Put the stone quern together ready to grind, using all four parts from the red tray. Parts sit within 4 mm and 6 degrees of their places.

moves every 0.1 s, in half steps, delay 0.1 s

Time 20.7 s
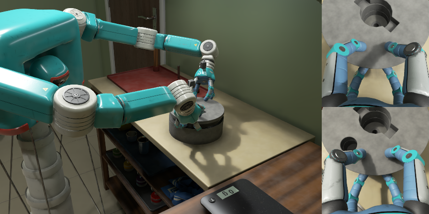C527 R522627472522572566551549430040t500471623i529500623m500524621r474500622e448579402 L536625514479572434417451473041t500529623i528500623m500474622r475500621e480580578

R496492512t500495500i504500499m500495497r501500499 Lt500504500i506500500m500503499r504500499
R495492509i505500499m500496498r499500499 L495494491m500502499r502500499
R495494506t500496500i504500500m500498499r498500500 L496494495t500504500i504500500m500500499r500500499
R494494501m500499500r496500501 L498494499m500499500r499500500
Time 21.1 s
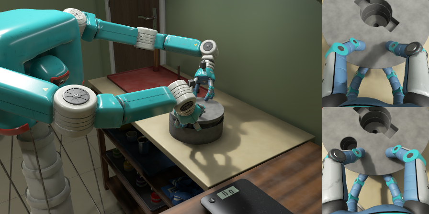C527 R522627472522572566551549430043t500468623i531500623m500524621r474500621e448579402 L536625514479572434417451473044t500532623i532500623m500474622r475500621e480580578

R493494492m500501500r495500501 L499494507m500497501r498500501
R491494483m500502500r494500501 L504494518m500496501r497500501
R490490474m500503501 L504492528t500493500i493500500m500498501r503500501
R485484471m500506502r497500501 L499484534506500499500t500488500i488500500r503500501
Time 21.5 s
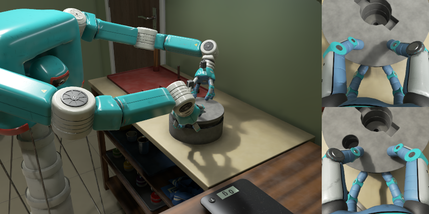C527 R521626471522571567552550430046t500467623i534500623m500526621r470500622e447580399 L536624516478571433417450474048t500533623i533500623m500472622r473500622e480580578

R478476463m500506502 L495480549511500496500t500488500i488500500m500499501
R465468447m500505501 L489476570516500495500t500495500i494500500r504500501
R454464432 L484476589521500493500t500497500i496500500r504500500
R449464425m500502500 L481478596522500492500t500494498i491500496m500511497r510500497
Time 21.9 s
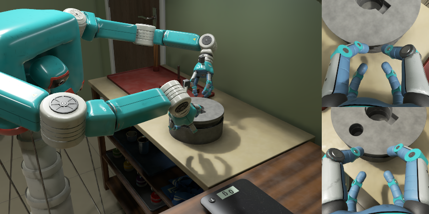C527 R516622462522571567552550430052t500467623i534500623m500531623r467500623e444579388 L536621527480576438416454470038t500522623i523500623m500470623r475500623e478577585

R448466424 L481482596522502492500t500499500i498500500m500502500r502500500
R448468424 L482484598522502494500m500505500r501500500
R449470422 L481486599522500494500t500502501m500503501
R449470422 L478486600522500492500
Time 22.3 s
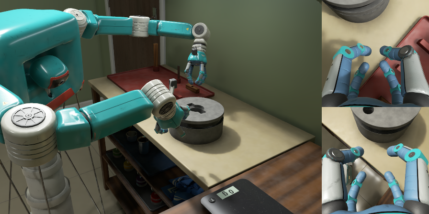C527 R505615445522571567552550430053t500467623i534500623m500533623r467500623e434576369 L532618548484586452414464464032t500520623i519500622m500474623r480500623e472569597

R448470424 L478486600522500492500i501500500m500504500
R448470424 L480488598523500493500
R448472424500500500500 L480490598523500493500
R448472424 L480490598522500494500
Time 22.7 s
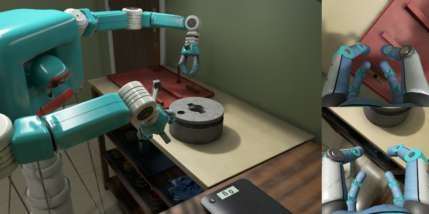C527 R494609428522571567552550430053t500467623i534500623m500533623r467500623e421572355 L527616570490594468412476459029t500521623i520500623m500479623r480500623e463562607

R446472423 L481490599521500493500
R446472423 L480492598522500492500
R448474424 L480494598523500493500
R449474425 L478498597523500493500
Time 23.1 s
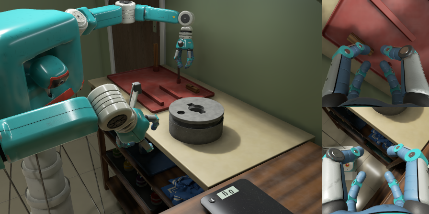C527 R483604411522571567551550430053t500467623i534500623m500533623r467500623e406568344 L523615592495598483411488456028t500521623i521500623m500479623r480500623e455556614

R455476434 L481502586521500493500
R465482450e454476484 L485506565514502495500
R479488468 L491506541510502497500
R491494485 L495504519
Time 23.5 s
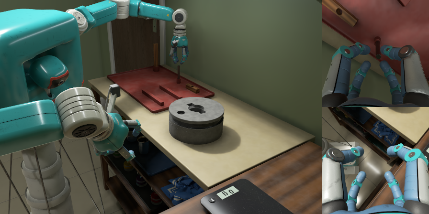C527 R473599397522571567552550430053t500467623i534500623m500533623r467500623e393563339 L519616611499600498411498455028t500521623i521500623m500479623r480500623e449551618

hold
hold
hold
hold
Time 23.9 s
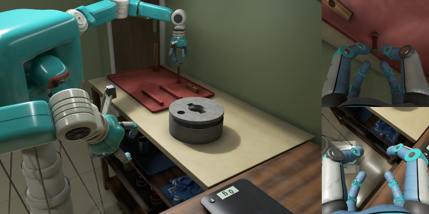C527 R472599395522571567551550430053t500467623i534500623m500533623r467500623e391562339 L519617613500600500411500455028t500521623i521500623m500479623r480500623e448551618

hold
R499498502
R500498503
hold
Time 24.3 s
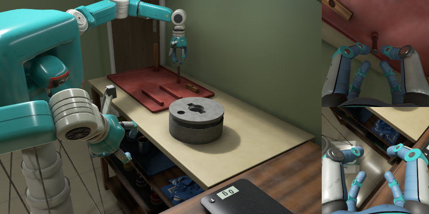C527 R472599395522571567551550430053t500467623i534500623m500533623r467500623e392562339 L519617613500600500411500455028t500521623i521500623m500479623r480500623e448551618

R500498500
R498498499
L500498500
L502512501
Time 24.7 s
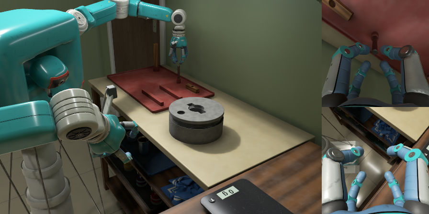C527 R473599395522571567552550430053t500467623i534500623m500533623r467500623e392562339 L519617613500600500411500455028t500521623i521500623m500479623r480500623e448551618

L500528503
L500538503
L500540500
L497526500
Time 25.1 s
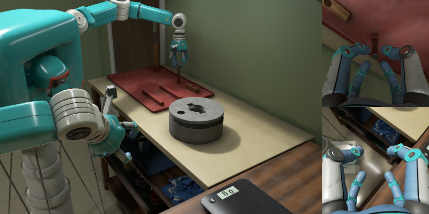C527 R473599395522571567551550430053t500467623i534500623m500533623r467500623e392562339 L519622614499600500411500455028t500521623i521500623m500479623r480500623e449554618

L499508502
hold
Lt500497500i498500500m500502500r502500500
L498498499t500495500i495500500m500510500r504500500
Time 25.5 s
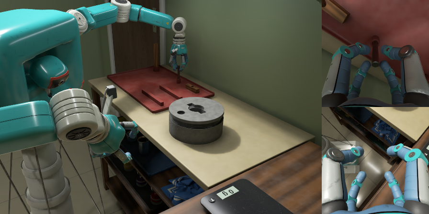C527 R472599395522571567551550430053t500467623i534500623m500533623r467500623e392562339 L519626614500600500411500455028t500521623i521500623m500479623r480500623e449556618

Lt500495500m500505500
Lt500495500i495500500m500505500r504500500
L499498502t500495500i495500500m500504500r504500500
Lt500496500i495500500m500504500r504500500
